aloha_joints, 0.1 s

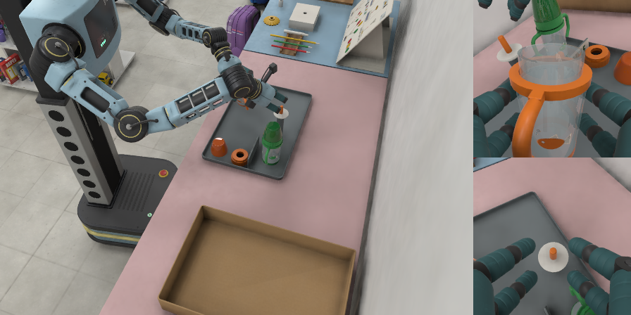R joints 54 20 -33 73 -121 71 -114, 672 -93 187, 46 54 -71, 76 -66 -1, 30, tips 19 -23 131, 19 23 131, -19 23 131, -19 -23 131. L joints 22 24 -35 103 -130 45 -124, 553 1 121, 55 -71 -45, -84 -49 -25, 51, tips 19 32 130, 19 -35 131, -19 -34 131, -19 32 131. Torso joints 718. Base. Camera 707 -1052 1060, -11 63 -77, 99 15 -1
[0.391, 0.419, -0.613, 1.805, -2.274, 0.791, -2.168, 0.46, 0.019, 0.032, 0.130, 0.019, -0.035, 0.131, -0.019, -0.034, 0.131, -0.019, 0.032, 0.131, 0.939, 0.345, -0.570, 1.267, -2.109, 1.238, -1.987, 0.27, 0.019, -0.023, 0.131, 0.019, 0.023, 0.131, -0.019, 0.023, 0.131, -0.019, -0.023, 0.131, 0.718, 0.000, 0.000, 0.000]

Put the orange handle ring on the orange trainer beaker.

[0.390, 0.419, -0.612, 1.807, -2.273, 0.791, -2.168, 0.33, 0.019, 0.003, 0.121, 0.019, 0.012, 0.110, -0.019, 0.012, 0.110, -0.019, -0.012, 0.111, 0.938, 0.323, -0.588, 1.229, -2.126, 1.201, -2.003, 0.27, 0.019, -0.024, 0.131, 0.019, 0.023, 0.131, -0.019, 0.023, 0.131, -0.019, -0.023, 0.131, 0.718, 0.000, 0.000, 0.000]
